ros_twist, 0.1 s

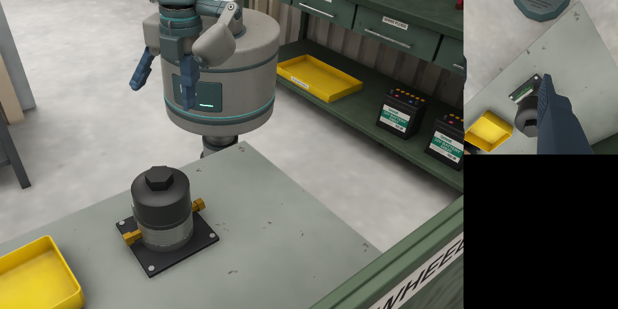R 446 124 194, 0 0 -100, 0 100 0, 90. Base. Camera 998 423 567, -73 -28 -62, -36 93 1

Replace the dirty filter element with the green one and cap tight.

twist: {linear: {x: 0.071, y: 0.004, z: 0.001}, angular: {x: -0.02, y: 0.00, z: -0.96}}
gripper: {position: 0.090}
cmd_vel: {linear: {x: 0.000, y: 0.000}, angular: {z: 0.00}}
